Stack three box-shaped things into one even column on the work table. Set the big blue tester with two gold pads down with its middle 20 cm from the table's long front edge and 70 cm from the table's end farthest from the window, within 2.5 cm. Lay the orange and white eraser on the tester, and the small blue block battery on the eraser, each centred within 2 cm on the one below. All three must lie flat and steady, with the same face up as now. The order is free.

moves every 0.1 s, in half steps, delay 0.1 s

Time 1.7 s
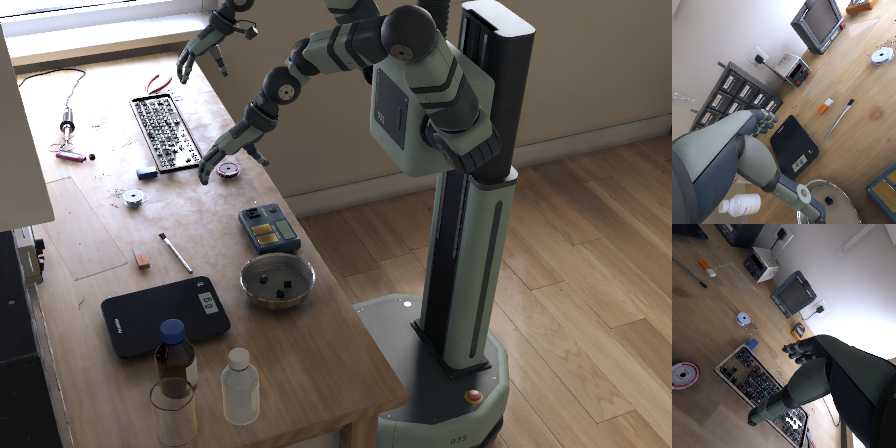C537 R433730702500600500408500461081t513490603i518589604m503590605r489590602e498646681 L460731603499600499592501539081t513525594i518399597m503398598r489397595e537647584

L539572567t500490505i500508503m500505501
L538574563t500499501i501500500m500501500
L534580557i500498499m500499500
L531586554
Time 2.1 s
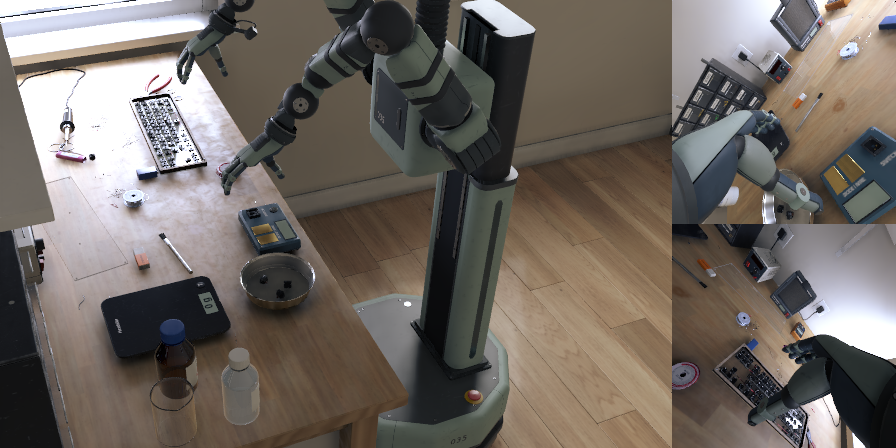C537 R433730702500600500408500461081t513490603i518589604m503590605r489590602e498646681 L468747618499600499592501538081t513520598i518402598m503400598r489397595e529650595

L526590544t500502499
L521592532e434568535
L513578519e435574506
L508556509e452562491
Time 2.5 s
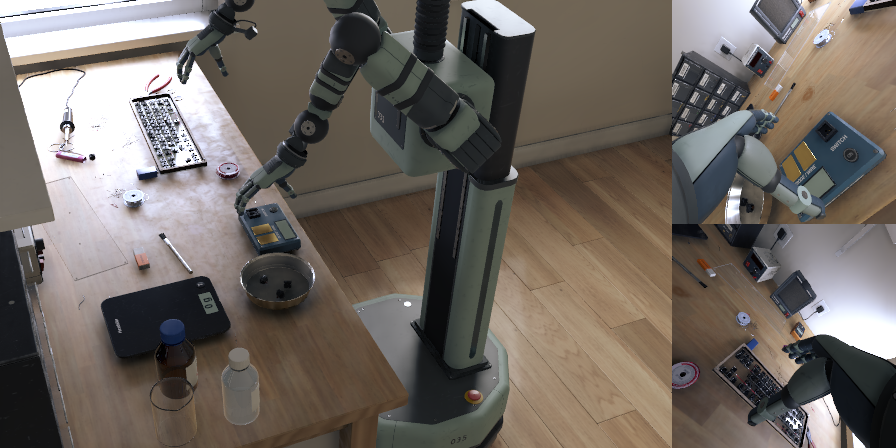C537 R433730702499600500408500461081t513490603i518589604m503590605r489590602e498646681 L473768627500600500592500538081t513522596i518399597m503398598r489397595e516661606

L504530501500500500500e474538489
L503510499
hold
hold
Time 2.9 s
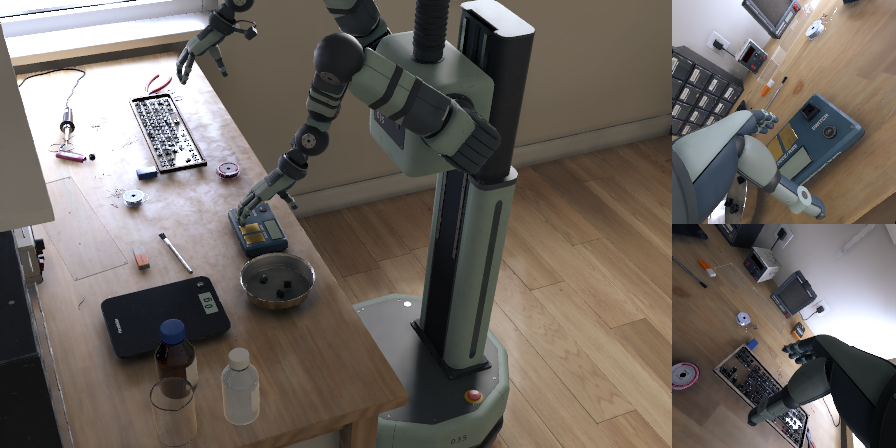C537 R433730702500600500408500461081t513490603i518589604m503590605r489590602e498646681 L473773628500600500592500538081t513522596i518399597m503398598r489397595e510670605

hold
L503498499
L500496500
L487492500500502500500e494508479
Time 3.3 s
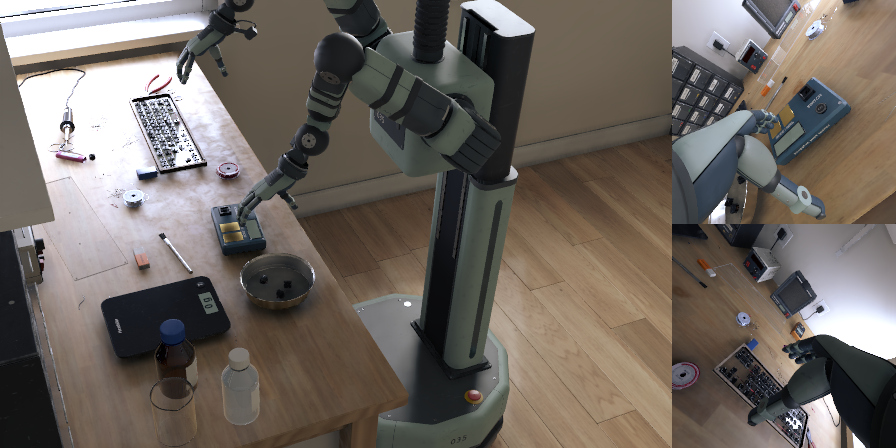C537 R433730702500600500408500461081t513490603i518589604m503590605r489590602e498646681 L473773628500600500592500538081t513522596i518399597m503398598r489397595e510670605

L472488501500506500500e489516463
L453492502501510498500
L441500502500512500500
L444510503500512500500
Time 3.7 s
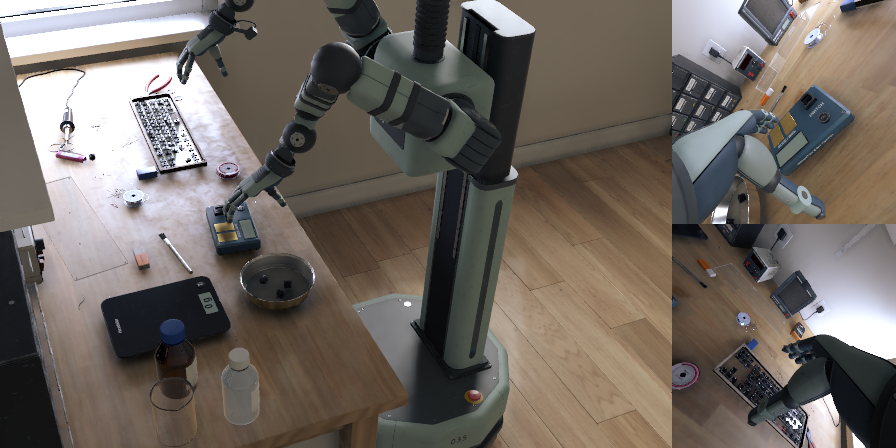C537 R433730702499600500408500461081t513490603i518589604m503590605r489590602e498646681 L465772628500600500594500533081t513522596i518399597m503398598r489397595e508672600

L460520502502510501500
R504498499 L481530500
L496534499
L502532501
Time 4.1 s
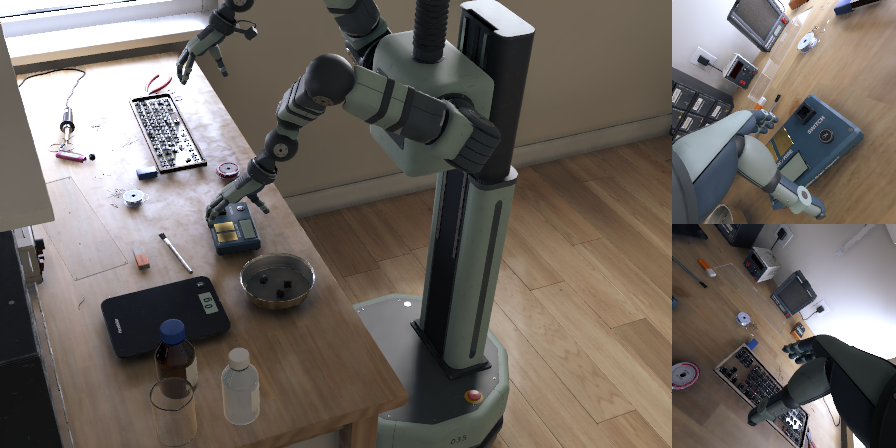C537 R433731702500600500408500461081t513490603i518589604m503590605r489590602e498646681 L457777628500600500596499528081t513522596i518399597m503398598r489397595e506677598

R503498499 L504528501
L504522499
L506514500m500502501r500501501
L506506500i500503502
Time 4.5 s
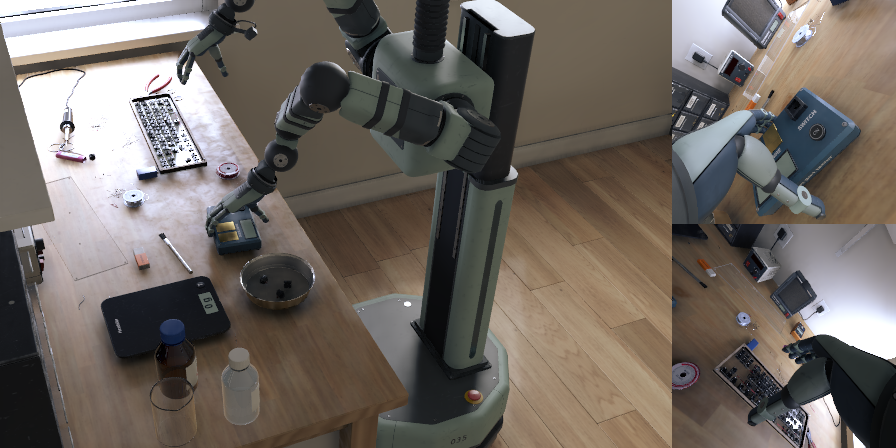C537 R433731702500600500408500461081t513490603i518589604m503590605r489590602e498646681 L457783628500600500596500528081t513522596i518397596m503398598r489397594e503681600

hold
Li500503502
Li500503502
hold
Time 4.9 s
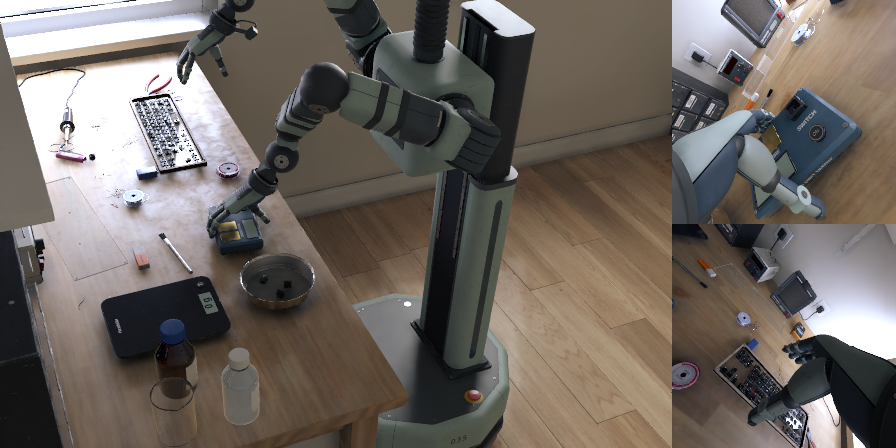C537 R433730702499600500408500461081t513490603i518589604m503590605r489590602e498646681 L457783629500600500596500528081t513523596i518398597m503398598r489398595e503682600

hold
Li500502501
hold
hold
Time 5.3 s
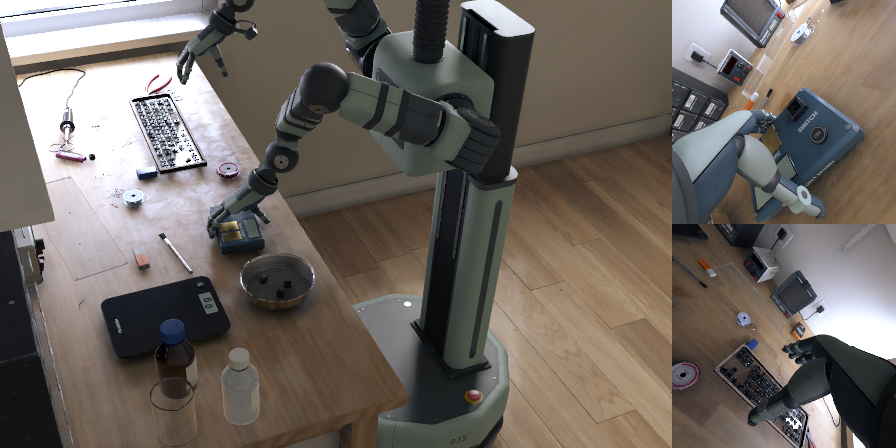C537 R433731702500600500408500461081t513490603i518589604m503590605r489590602e498646681 L457783629500600500596500528081t513522596i517400598m503398598r489398595e503682600

Li501501500
Lt500498501m500502501r500503502
Lt500495503m500505503r500506504
Li500498499r500506504
Lm500505503r500506504
